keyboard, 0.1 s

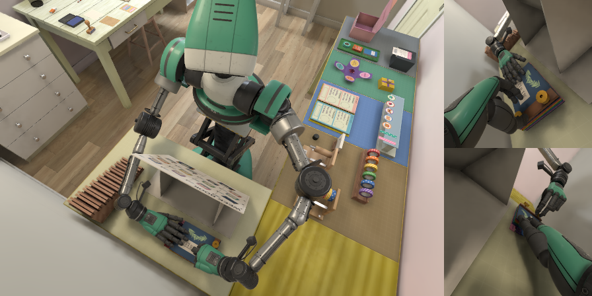R -162 965 165, 35 92 -15, 82 -38 -43, 30, tips 55 104 75, 27 143 97, 4 154 102, -18 145 97, -40 123 85. L -12 885 51, -17 98 -6, 84 12 -53, 30, tips 17 -25 124, 24 -70 125, 6 -70 125, -10 -40 66, -21 -39 60. Base. Camera 1739, 5 87 49, 100 -5 0

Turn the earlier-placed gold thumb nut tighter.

R> x15 index -1 1 -1 L> a1 s3 z2
